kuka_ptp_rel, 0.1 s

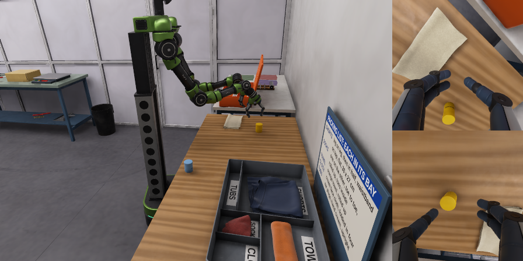R joints -20 24 78 -19 -62 -152, 666 -42 147, 7 0 -100, -99 8 -7, 72, tips 0 -45 145, 12 44 146, -12 44 146. L joints -10 16 90 -24 -69 -148, 634 177 151, 5 6 -100, 93 36 7, 24, tips 0 20 145, 12 -21 146, -12 -21 146. Torso joints 718. Base. Camera 280 -1772 849, -3 91 -42, 100 1 -5

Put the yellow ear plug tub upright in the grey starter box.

R: PTP_REL {A1 -0.03, A2 1.29, A3 -2.50, A4 -0.35, A5 0.63, A6 0.72}
R: GRIP(72.2)
L: PTP_REL {A1 0.61, A2 -0.22, A3 0.05, A4 -0.65, A5 -1.00, A6 2.17}
L: GRIP(28.6)
